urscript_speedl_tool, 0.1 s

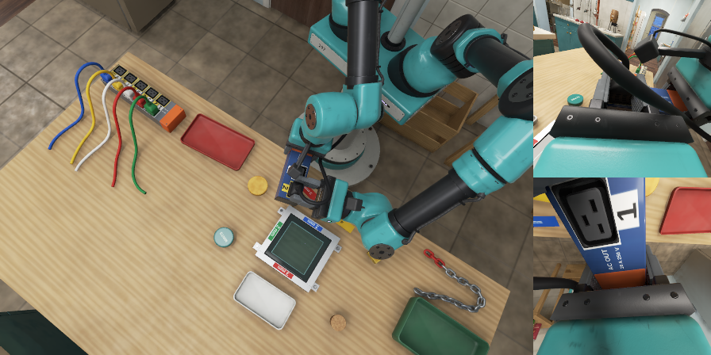R 112 720 337, -16 99 5, -95 -17 26, 55. L 98 676 219, -95 -18 26, 27 -9 96, 33. Camera 895, 3 94 34, 100 -4 0

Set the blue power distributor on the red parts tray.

speedl(in_tool([0.000, 0.000, 0.000, 0.00, 0.00, 0.00]), a=5) # right
rq_move(130) # right
speedl(in_tool([0.000, 0.000, 0.000, 0.00, 0.00, 0.00]), a=5) # left
rq_move(255) # left
